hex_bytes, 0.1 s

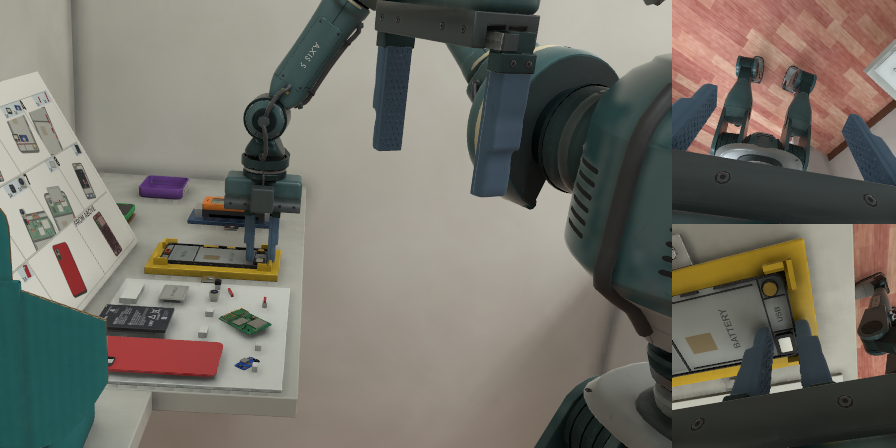R -84 391 1023, 0 100 0, 100 0 3, 21. L 73 99 468, 0 100 0, -45 0 90, 110. Camera 421, 2 31 95, 100 -8 0

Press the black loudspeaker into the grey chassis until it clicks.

7FE8027ED800800800B9F800800800800800800000
